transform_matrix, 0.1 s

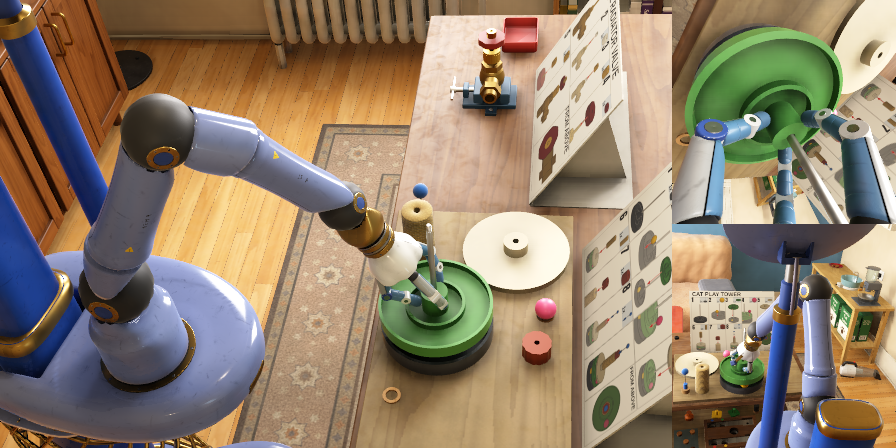R 462 222 113, 44 16 -88, 82 32 47, 42, tips 0 -26 145, 25 16 146, -26 16 147. Base. Camera 796 -711 1311, -32 62 -71, 93 33 -13
matrix: -0.360 0.824 0.438 0.462 0.933 0.321 0.164 0.222 -0.005 0.468 -0.884 0.113; gripper: 0.042; thumb: 0.000 -0.026 0.145; index: 0.025 0.016 0.146; middle: -0.026 0.016 0.147
base: 0.000 0.000 0.000

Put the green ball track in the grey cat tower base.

matrix: -0.361 0.823 0.438 0.462 0.933 0.322 0.163 0.222 -0.007 0.467 -0.884 0.119; gripper: 0.044; thumb: 0.000 -0.027 0.145; index: 0.026 0.016 0.146; middle: -0.027 0.016 0.146
